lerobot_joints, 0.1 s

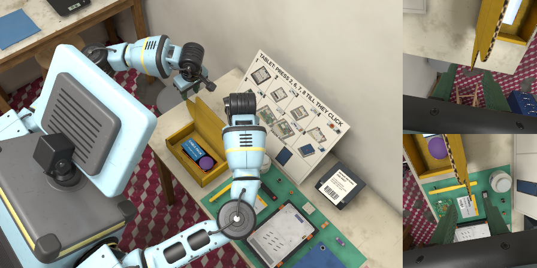R joints 128 20 -82 71 -89 106 -39, 600 -139 223, 1 -7 -100, 100 -1 1, 40. L joints 129 17 -85 68 -90 104 -42, 609 129 211, 2 11 -99, -100 4 -2, 40. Torso joints 374. Base. Camera 146 -500 1261, 32 39 -86, 77 -64 0
{"right_j1.pos": 128.0, "right_j2.pos": 20.5, "right_j3.pos": -81.6, "right_j4.pos": 70.9, "right_j5.pos": -88.8, "right_j6.pos": 106.0, "right_j7.pos": -38.9, "right_grip.pos": 37, "left_j1.pos": 128.8, "left_j2.pos": 17.1, "left_j3.pos": -85.4, "left_j4.pos": 67.5, "left_j5.pos": -89.6, "left_j6.pos": 104.5, "left_j7.pos": -41.9, "left_grip.pos": 36, "t1.pos": 374.1, "forward.pos": 0.0, "left.pos": 0.0, "turn_left.pos": 0.0}

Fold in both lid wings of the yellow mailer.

{"right_j1.pos": 129.0, "right_j2.pos": 18.8, "right_j3.pos": -85.8, "right_j4.pos": 68.8, "right_j5.pos": -87.9, "right_j6.pos": 104.9, "right_j7.pos": -39.2, "right_grip.pos": 37, "left_j1.pos": 128.7, "left_j2.pos": 17.1, "left_j3.pos": -85.4, "left_j4.pos": 67.6, "left_j5.pos": -89.7, "left_j6.pos": 104.4, "left_j7.pos": -41.8, "left_grip.pos": 36, "t1.pos": 374.5, "forward.pos": -0.1, "left.pos": 0.1, "turn_left.pos": 0.0}
